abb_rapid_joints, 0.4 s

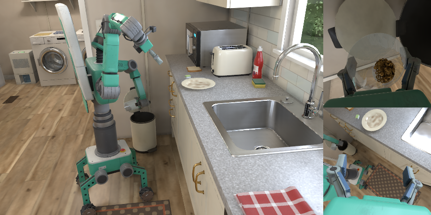R joints 170 -9 -89 100 49 -109 94, 231 -514 1200, 58 35 -73, 17 -93 -32, 116. L joints 81 28 30 88 63 94 93, 402 517 505, -5 93 -38, 15 -37 -92, 97. Torso joints 125. Base. Camera -214 -1766 1525, 32 85 -42, 93 -37 -4
T_ROB_R: MoveAbsJ [170.4,-8.7,-88.5,100.4,48.7,-108.9,93.8], vmax, fine, tool0;
T_ROB_R: g_MoveTo 116.0;
T_ROB_L: MoveAbsJ [80.7,27.6,30.2,88.3,63.4,94.4,92.7], vmax, fine, tool0;
T_ROB_L: g_MoveTo 96.8;
Set_torso [124.6];
Set_base [0.0,0.0,0.0];

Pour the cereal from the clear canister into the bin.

T_ROB_L: MoveAbsJ [76.6,23.3,28.2,80.0,65.4,92.2,75.1], vmax, fine, tool0;
T_ROB_L: g_MoveTo 86.9;
